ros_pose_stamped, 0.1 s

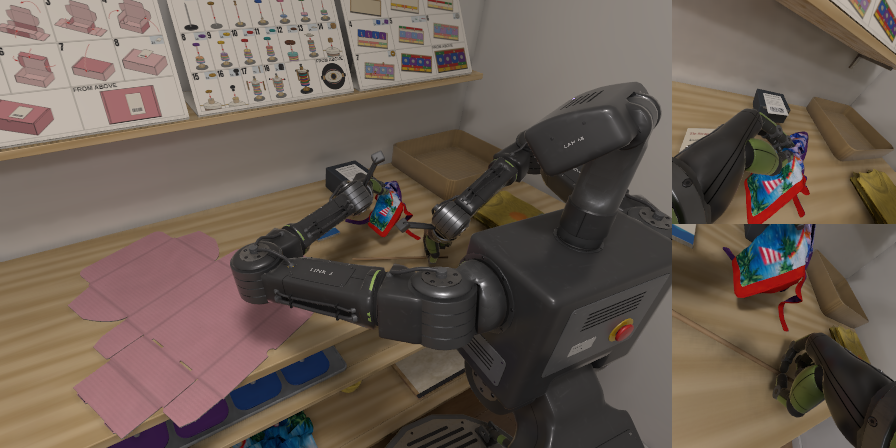R 387 -45 768, -2 -7 -100, 89 -46 1, 0, tips 20 36 107, 21 52 108, 7 45 63, -10 42 56, -22 41 51. L 553 18 898, 15 -85 -50, -99 -17 -1, 0, tips 16 -41 124, 24 -51 125, 6 -50 124, -10 -43 56, -22 -42 51. Base. Camera -291 546 1466, 75 -34 -57, -40 -91 2
right_pose: {position: {x: 0.3871, y: -0.0447, z: 0.7681}, orientation: {x: 0.853, y: 0.520, z: -0.029, w: 0.025}}
right_gripper: {position: 0.0000}
right_thumb: {thumb_x: 0.0197, thumb_y: 0.0364, thumb_z: 0.1067}
right_index: {index_x: 0.0213, index_y: 0.0519, index_z: 0.1080}
right_middle: {middle_x: 0.0065, middle_y: 0.0446, middle_z: 0.0627}
right_ring: {ring_x: -0.0100, ring_y: 0.0425, ring_z: 0.0560}
right_little: {little_x: -0.0219, little_y: 0.0415, little_z: 0.0508}
left_pose: {position: {x: 0.5531, y: 0.0179, z: 0.8984}, orientation: {x: 0.661, y: -0.559, z: 0.384, w: 0.320}}
left_gripper: {position: 0.0000}
left_thumb: {thumb_x: 0.0155, thumb_y: -0.0408, thumb_z: 0.1236}
left_index: {index_x: 0.0238, index_y: -0.0511, index_z: 0.1254}
left_middle: {middle_x: 0.0057, middle_y: -0.0499, middle_z: 0.1242}
left_ring: {ring_x: -0.0101, ring_y: -0.0427, ring_z: 0.0558}
left_little: {little_x: -0.0219, little_y: -0.0419, little_z: 0.0512}
base: {forward: 0.0000, left: 0.0000, turn_left: 0.000}

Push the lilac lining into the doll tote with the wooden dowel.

right_pose: {position: {x: 0.3937, y: -0.0265, z: 0.7606}, orientation: {x: 0.855, y: 0.518, z: -0.027, w: 0.016}}
right_thumb: {thumb_x: 0.0207, thumb_y: 0.0434, thumb_z: 0.1036}
right_index: {index_x: 0.0208, index_y: 0.0443, index_z: 0.1027}
right_middle: {middle_x: 0.0066, middle_y: 0.0447, middle_z: 0.0626}
right_ring: {ring_x: -0.0101, ring_y: 0.0427, ring_z: 0.0560}
right_little: {little_x: -0.0215, little_y: 0.0415, little_z: 0.0507}
left_pose: {position: {x: 0.5531, y: 0.0179, z: 0.8990}, orientation: {x: 0.661, y: -0.560, z: 0.384, w: 0.320}}
left_gripper: {position: 0.0003}
left_thumb: {thumb_x: 0.0212, thumb_y: -0.0808, thumb_z: 0.0990}
left_index: {index_x: 0.0175, index_y: -0.0295, index_z: 0.1136}
left_middle: {middle_x: 0.0044, middle_y: -0.0321, middle_z: 0.1125}
left_ring: {ring_x: -0.0106, ring_y: -0.0422, ring_z: 0.0562}
left_little: {little_x: -0.0213, little_y: -0.0410, little_z: 0.0519}
